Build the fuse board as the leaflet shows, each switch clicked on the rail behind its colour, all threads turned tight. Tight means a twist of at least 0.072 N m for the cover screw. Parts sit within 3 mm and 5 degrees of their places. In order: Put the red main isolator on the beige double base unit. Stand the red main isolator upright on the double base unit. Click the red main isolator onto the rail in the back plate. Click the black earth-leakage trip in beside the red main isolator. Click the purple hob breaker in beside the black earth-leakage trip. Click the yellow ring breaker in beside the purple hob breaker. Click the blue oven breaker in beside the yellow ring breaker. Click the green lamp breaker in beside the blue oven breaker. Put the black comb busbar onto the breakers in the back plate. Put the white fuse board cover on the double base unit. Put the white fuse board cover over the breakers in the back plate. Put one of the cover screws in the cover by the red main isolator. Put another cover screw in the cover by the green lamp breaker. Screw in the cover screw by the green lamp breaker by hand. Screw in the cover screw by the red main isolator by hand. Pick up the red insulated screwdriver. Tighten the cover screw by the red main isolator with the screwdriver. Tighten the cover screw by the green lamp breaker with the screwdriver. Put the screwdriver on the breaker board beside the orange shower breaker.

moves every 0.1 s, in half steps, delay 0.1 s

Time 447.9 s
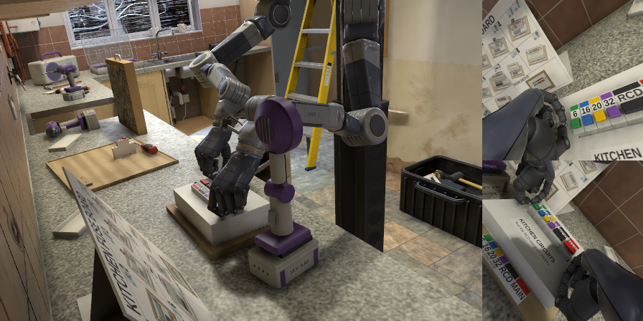C522 R473609491500600499435499424000t518541604i519553604m507543570r490541562l478540556e466551587 L483608440500600500571500570000t516462606i522444608m506455569r490459562l479460556e568582490

Lt496502499i503498500
Lt496503499i503497500
Lt499503500i501497500
Lt503502500i497497500
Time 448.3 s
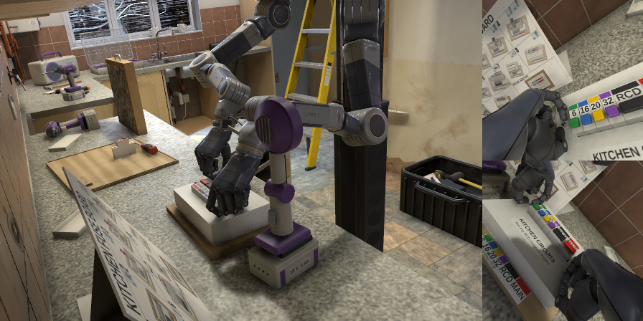C522 R473609491500600499435499424000t518541604i519553604m507543570r490541562l478540556e466551587 L483608440500600500572500570000t511464605i525443608m506455569r490459562l479460556e568582490

Lt507502500i494497500
Lt508501500i494498500
Lt505500500i496501500
Lt502497499i499505499
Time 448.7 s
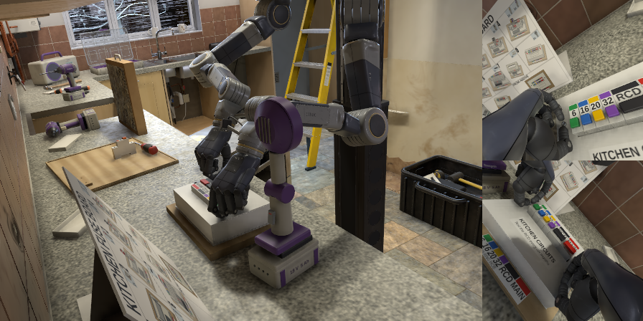C522 R473609491500600499435499424000t518541604i519553604m507543570r490541562l478540556e466551587 L483608440500600500572500570003t519466605i519440608m506455569r490459562l479460556e568582491

Lt500493498i501508498
Lt500492498i501508498
Lt499495499i501507498
hold
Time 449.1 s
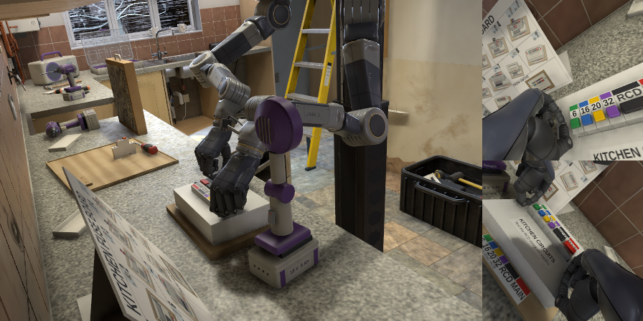C522 R473609491500600499435499424000t518541604i519553604m507543570r490541562l478540556e466551587 L483608440500600500572500570000t519463605i518443608m506455569r490459562l479460556e568582490

Lt498495497
hold
hold
Li502506497
Lt499494497
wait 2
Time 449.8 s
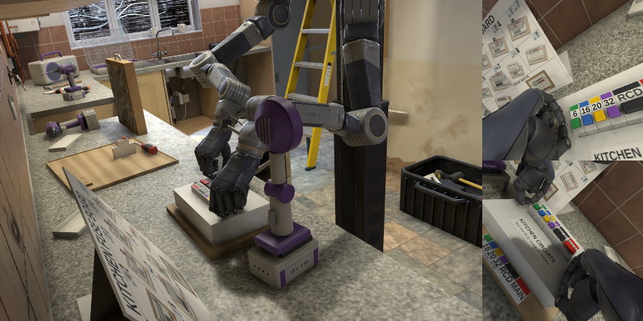C522 R473609491500600499435499424000t518541604i519553604m507543570r490541562l478540556e466551587 L483608440500600500571500570000t517462605i520444608m506455569r490459562l479460556e568582490

R503516505 Lt500502500i501499500
Lt499503500i501496500
Lt500504500
Lt501503500i499497500
Lt503502499i497498500
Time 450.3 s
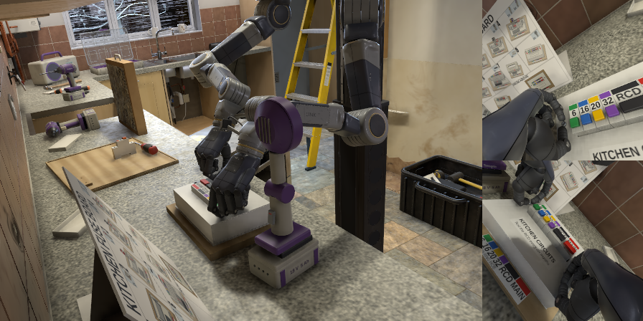C522 R473609491500600499435499424000t518541604i519553604m507543570r490541562l478540556e466551587 L483608440500600500572500570002t516465605i521441608m506455569r490459562l479460556e568582490

Lt504501500
Lt503500500i498500500
Lt501497500i500503500
Lt500494499i501507499
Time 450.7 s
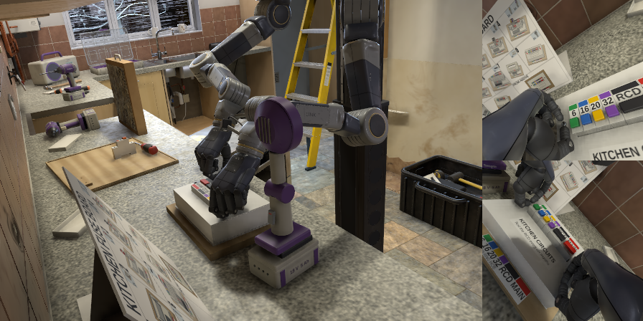C522 R473609491500600499435499424000t518541604i519553604m507543570r490541562l478540556e466551587 L483608440500600500572500570004t520466605i518439608m506455569r490459562l479460556e568582491

Lt500492498i502510498
Lt498494498
hold
hold
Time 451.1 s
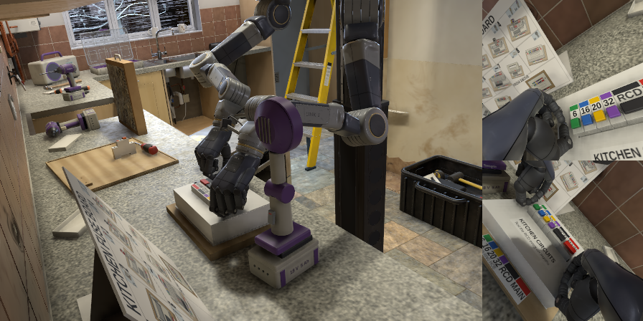C522 R473609491500600499435499424000t518541604i519553604m507543570r490541562l478540556e466551587 L483608440500600500572500570000t519463605i519444609m506455569r490459562l479460556e568582490

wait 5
Lt500495497
Lt501496497i500505497
Lt501500499i500501499
Lt501503499i499496499
Lt501504500
R503514505 Li500496500
hold
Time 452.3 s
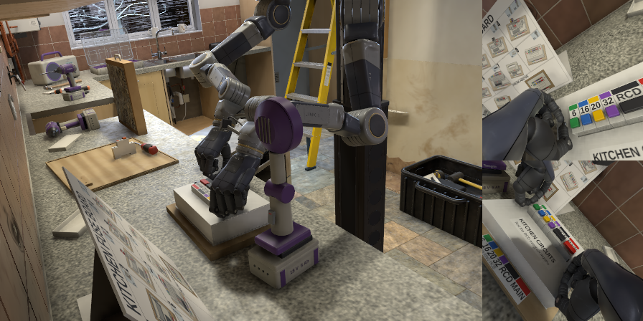C522 R473609491500600499435499424000t518541604i519553604m507543570r490541562l478540556e466551587 L483608440500600500572500570002t519465605i518441607m506455569r490459562l479460556e568582490

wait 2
Lm500500501
Lt499501501i499500500m500501504r500501503l500501502
Lm500501504r500502503l500502503
Lt499496501i500505500m500501504r500501503l500501503
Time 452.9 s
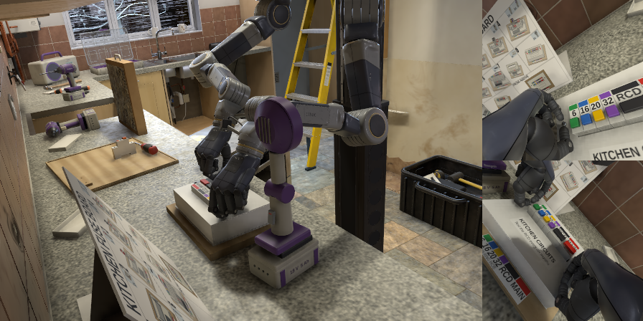C522 R473609491500600499435499424000t518541604i519553604m507543570r490541562l478540556e466551587 L483608440500600500572500570004t519467605i519439608m506455571r490459563l479460557e568582490

hold
Li501505500
Rr500500501 Lt500498500i500501500
hold
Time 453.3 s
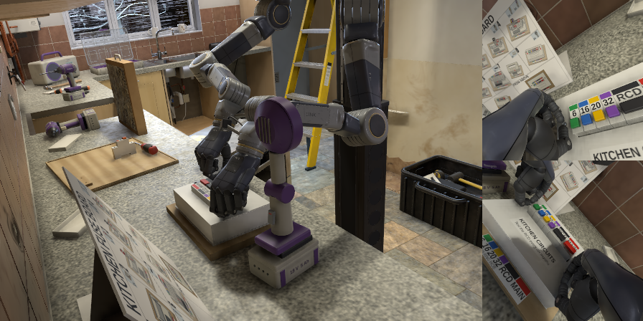C522 R473609491500600499435499424000t518541604i519553604m507543570r490541562l478540556e466551587 L483608440500600500572500570000t518463606i518442608m506457574r490460566l479461559e568582490

Rm500500501l501500501 Lt500503499i500502499
Lt500500499i501504498m500500498r500500499l500500499
Lt500499499i501505498m500500497r500500497l501500497
Lt500498499m500500497
Lt500498499m500500497r500500497l501500497
Li500505498m500500497r500500497l500500498
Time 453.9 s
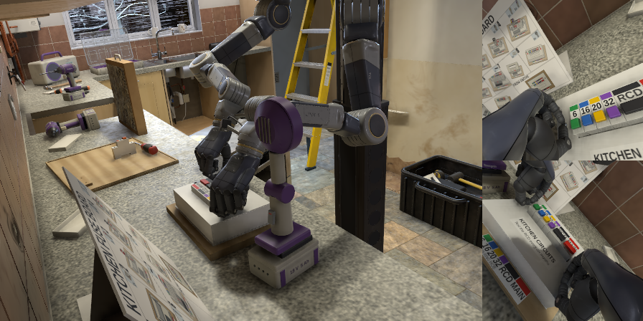C522 R473609491500600499435499424000t518541604i519553604m507543571r490541563l479540557e466551587 L483608440500600500572500570000t518463606i519444608m506456571r490460563l479461557e568582490

Li501505498m500500497l500500498
L501498502m500500497r500500497l500500498
Lm500500497l500499498
L501500502t501497498m500500497r500499497l500499498
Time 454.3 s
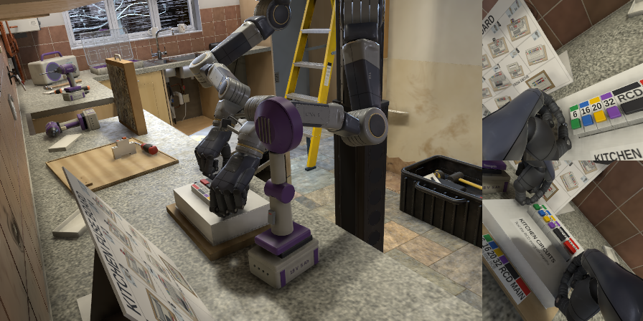C522 R473609491500600499435499424000t518541604i519553604m507543571r490541563l479540557e466551587 L483608439500600500572500570000t518463606i519445608m507456568r491460560l479461554e568582490

Lm500500497l500499498
Lm500500497
Lt500498499i500504498m500499498r499499499
Lt500499499i500502499m500500501r499500500
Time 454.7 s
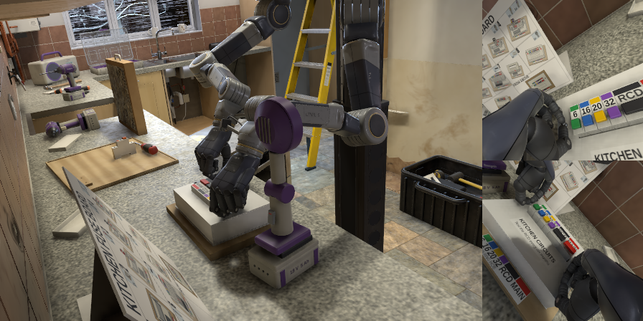C522 R473609491500600499435499424000t518541604i519553604m507543571r490541563l479540557e466551587 L483608439500600500572500570000t518463606i519445608m507456564r491459557l479460552e568582490

L501498502t500501500i500499500r500500501l500500501
Lt500502500i500498500
Lt500504500i500496500
Lt500506500i499493500m500500502r500500501l500501501
Lt500507501i499491500m500500505r500501504l500500502
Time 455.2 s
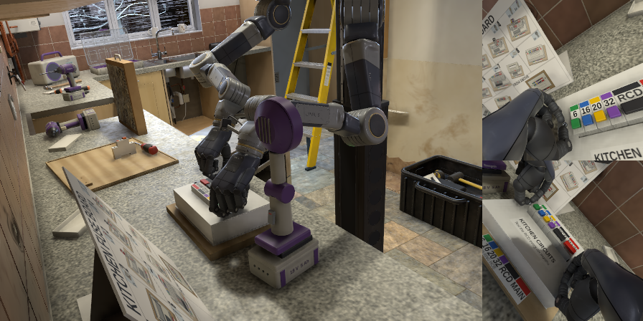C522 R473609491500600499435499424000t518541604i519553604m507543571r490541563l479540557e466551587 L483608440500600500572500570002t517466605i519442608m507456565r490459558l478460553e568582490

Lm500500506l500500502
Lt500503501m500500506r500501503l501502503
R502504506t500497502i499503503 L503490505500504500500t500495500i500505500m500500505r500500505l501501505
R501488509t500494502i499506503m500500502r500500501l500499501 L508472509500514500500t500495500i500505500
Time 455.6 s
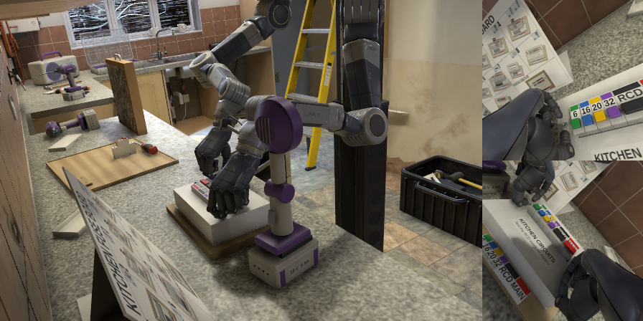C522 R473609491500600499435499424000t518541604i519553604m507543571r490541563l479540557e466551587 L483608440500600500572500570012t517472606i518434608m507457571r491460562l478460555e568582490

R491476508t500492503i499508503r500500502l500500502 L516466514500526500500i500505500
R477470505t500493502i499507501m500500502l500500502 L525474520500536500500t500498500i501505500
R468476499t500495501m499500502r500500502l500500502 L534486523500544500500i501505500
R464484492500504500500 L541496526500546500500t500499500
